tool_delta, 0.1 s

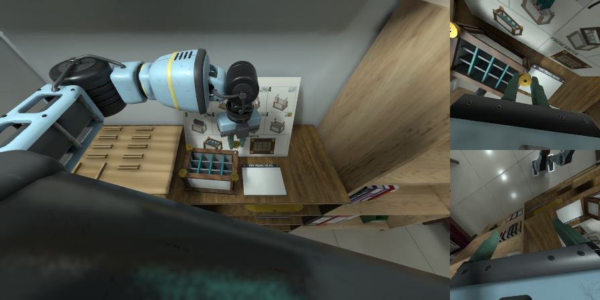R 366 181 55, 0 100 0, -97 0 26, 110. L 37 391 316, 0 100 0, 97 0 26, 25. Base. Head 15 53. Camera 541, 0 80 60, 100 0 0

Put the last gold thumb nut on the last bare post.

R500500500 L500499507500500500475 B500500500
